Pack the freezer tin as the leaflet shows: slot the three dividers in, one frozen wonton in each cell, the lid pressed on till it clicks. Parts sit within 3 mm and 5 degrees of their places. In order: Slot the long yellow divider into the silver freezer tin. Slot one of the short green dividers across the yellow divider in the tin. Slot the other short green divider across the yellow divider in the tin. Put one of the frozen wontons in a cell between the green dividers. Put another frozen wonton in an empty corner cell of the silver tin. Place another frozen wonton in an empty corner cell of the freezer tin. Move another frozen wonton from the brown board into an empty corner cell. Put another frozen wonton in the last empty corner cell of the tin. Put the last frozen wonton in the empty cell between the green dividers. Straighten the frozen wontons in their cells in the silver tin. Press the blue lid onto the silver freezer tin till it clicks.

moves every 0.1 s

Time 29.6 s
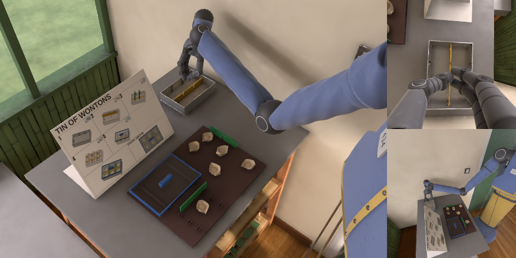C548 R500759565476595482427494568000t500493676i515507678m485507678e573724467

Rt500501500i500498499m500498499
hold
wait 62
R501498492501500500500i500499500m500499500
R501497483502500500500t500497500i500503500m500502500
R501497470504500500500t500489500i500510500m500509500
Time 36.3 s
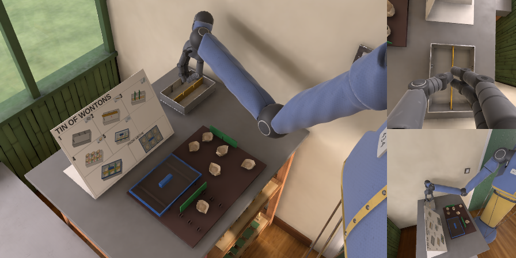C548 R500759562476596483427493568000t500493676i515507678m485507678e575726465

R502496459506501500500t500485501i500513500m500513500
R502497446508501501500t500487500i500512500m500512500e529525469
R503497440508501501500t500493500e536525468
R503497436508501500500
R502497437507501500500
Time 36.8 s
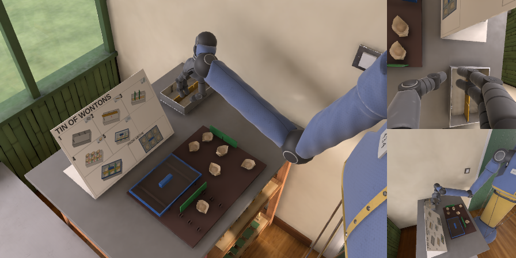C548 R500758530476597501428482567021t500477676i515521678m485521678e594740448

R502498437505501500500
R502498437504500500500
R502498438503500500500e534508489
R502498438502500501500e531505494
R502499438
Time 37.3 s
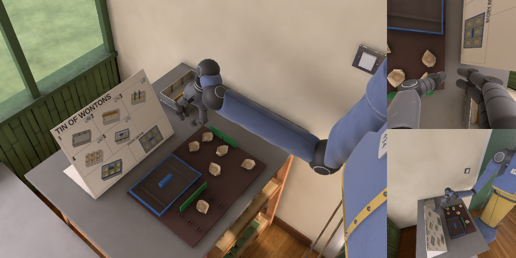C548 R501758497475596509429476566022t500477676i515521678m485521678e616745441

R502499437
R502499437497500499500
R501499439496499499500
R501500439494499500500e506503489
R501500438493499500500
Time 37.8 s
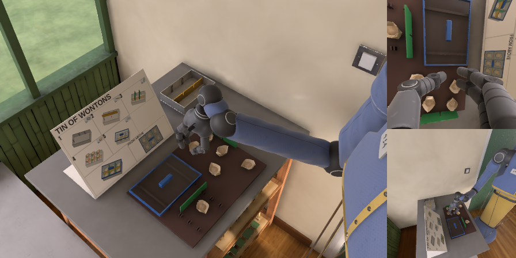C548 R501758466476597504429479567022t500477676i515521678m485521678e627746440

R502500439492499499500
R502501439491499499500
R502501442491499500500
R501500447491499500500e497506472
R501500456493499499500e496504478
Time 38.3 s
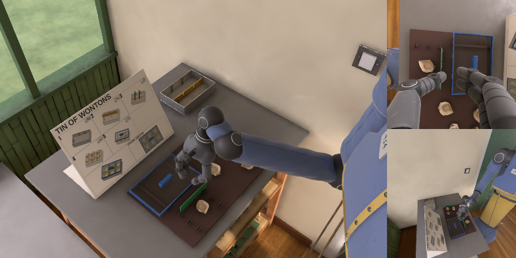C548 R501759431477597489427490568022t500477676i515521678m485521678e628749428

R501500466494499499500e497503481
R501500477e498503484
R501499486498500500500e499502489
R501499493e499501494
R501499497499500500500e499500497
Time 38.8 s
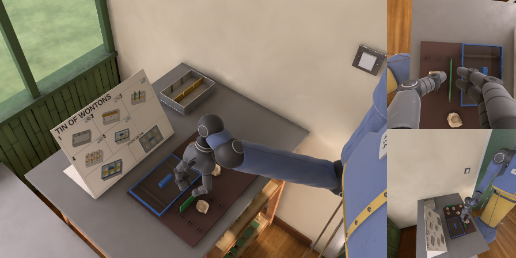C548 R501760422477596484427494568022t500477676i515521678m485521678e627750422

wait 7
R500499499
hold
hold
hold
R500503498
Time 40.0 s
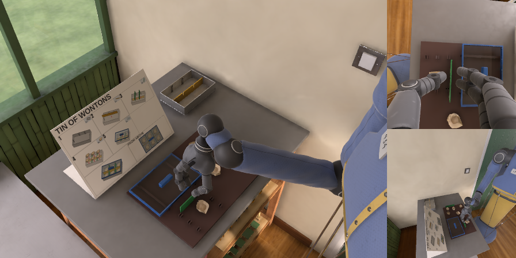C548 R501760422477596484427494568022t500477676i515521678m485521678e627750422

R499509497
R497517496
R496523495
R495524495
R496522495
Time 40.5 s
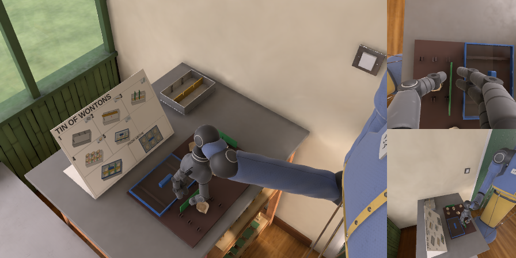C548 R499770421478596483427495568022t500477676i515521678m485521678e627751412

R497518495
R498513497
R498508498
R499504498
hold
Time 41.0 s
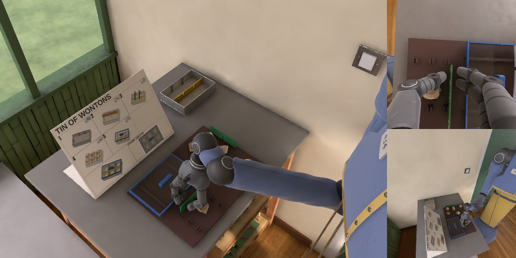C548 R497778420478596483427495568022t500477676i515521678m485521678e627751405

hold
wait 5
Rt500504500i500496500m500496500
hold
Rt500504500i500496500m500496500
Rt500504500i500495500m500496500
